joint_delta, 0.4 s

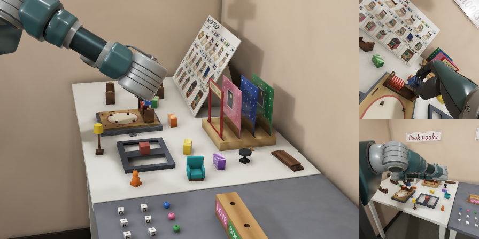R joints 49 45 -84 127 0 -102 102, 479 -125 903, 27 -12 -96, 86 -42 30, 18, tips 15 31 124, 24 64 125, 7 64 125, -10 42 56, -22 42 51. Torso joints 746. Base. Camera -440 -1279 1462, 62 67 -40, 74 -68 1

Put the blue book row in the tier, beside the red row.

R496488512477530497496485t502518494i499492498m499492496r500499501l501499500 B500500500
